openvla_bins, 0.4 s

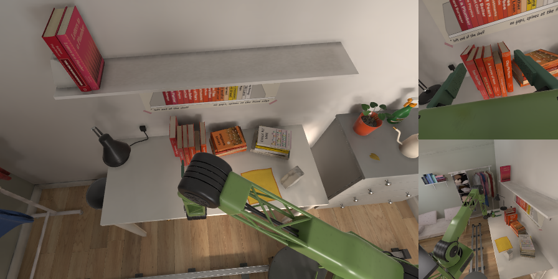R -77 114 1176, -8 -86 50, 100 -7 2, 104. Base. Camera 2093, -2 -50 -87

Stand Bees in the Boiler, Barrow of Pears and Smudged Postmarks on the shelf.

124 158 179 128 127 127 254 128 128 128
